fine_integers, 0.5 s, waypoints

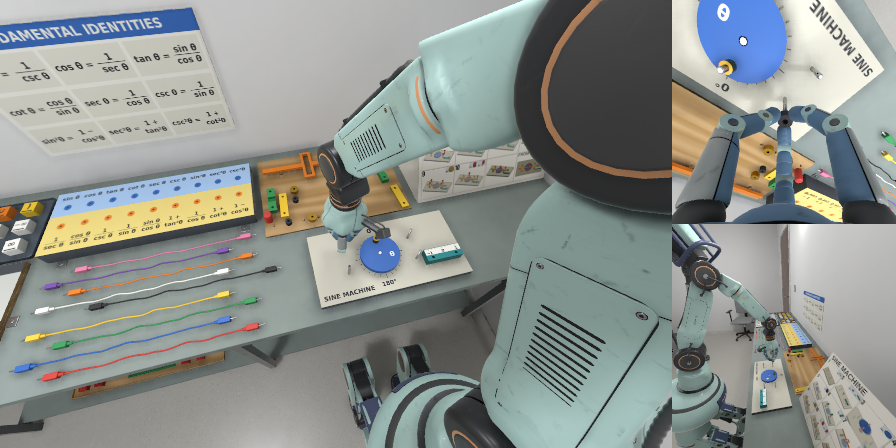R 350 101 84, 1 0 -100, -17 99 0, 13, tips 0 -13 147, 13 7 147, -13 8 146. Base. Camera 45 194 635, 53 -13 -84, -24 -97 0
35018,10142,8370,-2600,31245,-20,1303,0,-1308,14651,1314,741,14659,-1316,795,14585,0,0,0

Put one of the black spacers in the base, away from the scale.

34867,10056,7557,-2600,31247,-21,0,0,-819,14445,694,275,14335,-770,491,14319,6,0,0
